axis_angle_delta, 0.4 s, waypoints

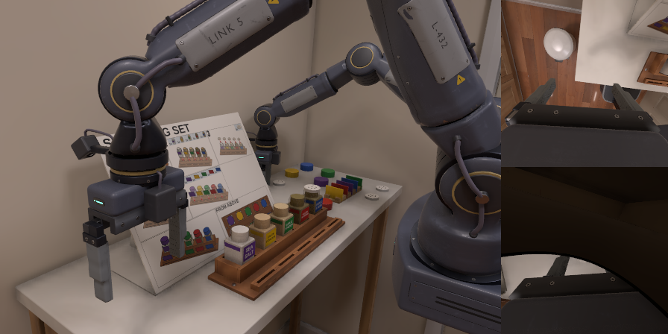R 633 -191 13, 0 0 -100, 29 -96 0, 60. L 398 515 158, 0 0 -100, 0 -100 0, 110. Base. Camera 59 808 427, 51 -81 -29, -84 -54 3

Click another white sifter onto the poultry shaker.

right position: 0.0 0.0 0.0; rotation: 0.96 -0.30 0.00 0.4; gripper: 3.1
left position: 0.0 0.0 0.0
base: 0.0 0.0 0.0
